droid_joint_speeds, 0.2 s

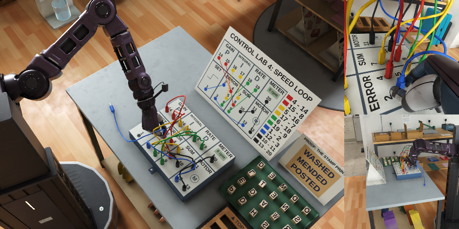R joints -57 127 -77 120 -18 6 -24, -110 -513 68, -28 -40 -87, -86 50 5, 0, tips 22 43 100, 12 58 107, 5 38 53, -8 36 47, -18 35 43. Torso joints 580. Base. Camera -690 -292 1170, 49 -21 -85, -39 -92 1

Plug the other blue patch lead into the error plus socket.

[0.17, -0.04, -0.04, -0.21, 0.11, 0.44, 0.07, 1.00, 0.000, 0.000, 0.000, 0.000, 0.000, 0.000, 0.000, 0.000, 0.000, 0.000, 0.000, 0.000, 0.000, 0.000, 0.000, 0.001, 0.000, 0.000, 0.00]
